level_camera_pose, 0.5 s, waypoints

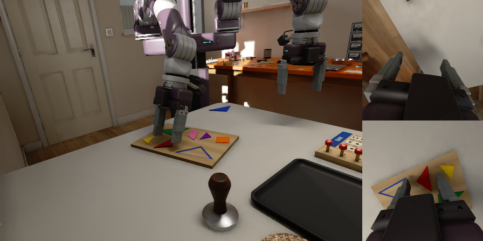R -56 238 535, -24 94 -23, -70 0 72, 64. L 333 165 639, 0 100 1, -100 0 -7, 94. Camera 277, -3 35 94, 100 8 0
R486560384476594477430500572064 L583541410500600501400500493094

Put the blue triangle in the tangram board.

R515557424490599490448503585064
